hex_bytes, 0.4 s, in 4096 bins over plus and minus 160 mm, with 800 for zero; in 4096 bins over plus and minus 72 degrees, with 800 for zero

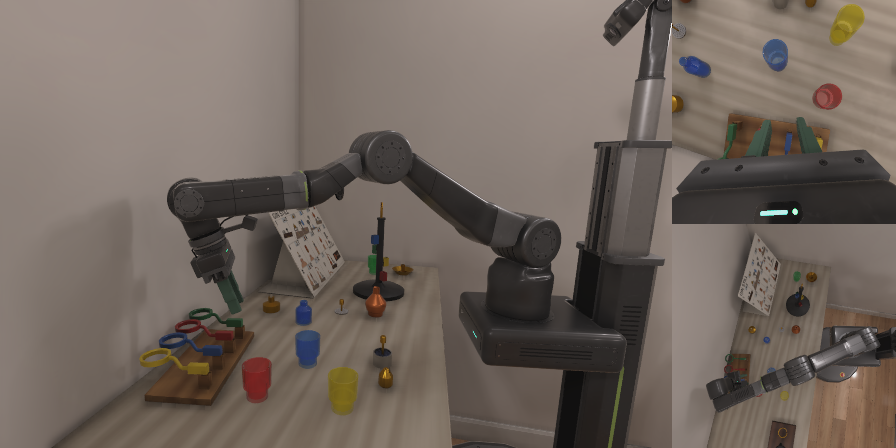R -196 297 734, 33 94 8, 15 3 -99, 36. Base. Camera 450, 0 18 98, 100 -2 0

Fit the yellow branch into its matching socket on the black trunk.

4E1AD081F7956BB927AD5800800800
